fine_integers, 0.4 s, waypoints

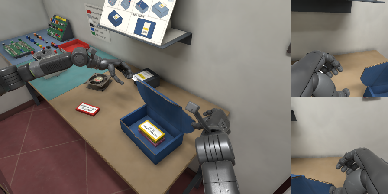R 593 -251 189, 34 62 -70, 94 -30 19, 41, tips 15 19 125, 21 74 126, 4 75 125, -13 75 122, -28 77 109. L 625 150 168, 9 -67 -74, -99 2 -14, 40, tips 15 -19 124, 21 -75 126, 4 -74 125, -13 -75 121, -27 -77 110. Base. Camera 167 -395 643, 56 52 -64, 66 -75 -3
59316,-25082,18895,-20822,-16424,-10151,4052,1472,1888,12471,2115,7400,12577,374,7480,12543,-1266,7505,12165,-2790,7681,10944,62494,15005,16822,17627,-18953,8214,4011,1537,-1935,12401,2145,-7453,12556,432,-7441,12501,-1267,-7453,12146,-2705,-7686,10956,0,0,0

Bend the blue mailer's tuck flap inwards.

63881,-25488,18188,-20173,-14314,-10402,3977,1464,1930,12468,2114,7391,12526,448,7557,12547,-1259,7512,12179,-2709,7731,10946,64927,15134,17475,19233,-15192,9814,4035,1542,-1917,12402,2143,-7402,12552,435,-7446,12497,-1270,-7450,12145,-2796,-7761,10873,-3,0,1
